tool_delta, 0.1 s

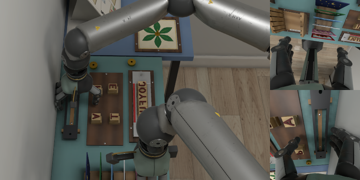R -121 1180 726, -4 100 0, -100 -4 -3, 87, tips 0 -53 145, 23 51 147, 0 52 147, -23 52 147. L 76 964 397, 0 100 0, -9 0 100, 126, tips 0 76 145, 23 -74 147, 0 -74 147, -23 -74 147. Base. Camera 1214, 4 84 55, 100 -5 0

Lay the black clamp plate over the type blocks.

R500500511500500500499t500500500i500500500m500500500r500500500 L500500500500500500500 B500500500
